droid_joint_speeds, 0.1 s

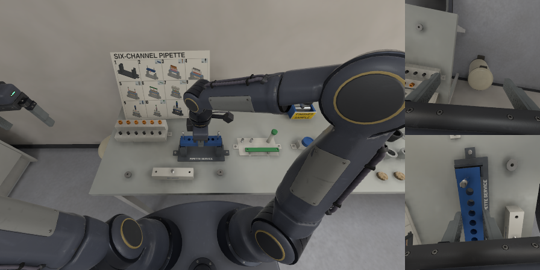R joints -31 25 5 108 -24 59 -35, 377 -32 892, 5 0 -100, -99 9 -5, 34. L joints 24 9 -1 73 -18 90 -26, 388 474 1037, 0 0 -100, 0 100 0, 110. Torso joints 404. Base. Head -6 55. Camera 44 -6 1406, 56 -6 -82, -10 -100 0

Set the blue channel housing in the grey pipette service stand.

[0.00, 0.00, 0.00, 0.00, 0.00, 0.00, 0.00, 0.78, 0.00, 0.00, 0.00, 0.00, 0.00, 0.00, 0.00, 0.00, 0.000, 0.000, 0.000, 0.00, 0.00, 0.00]
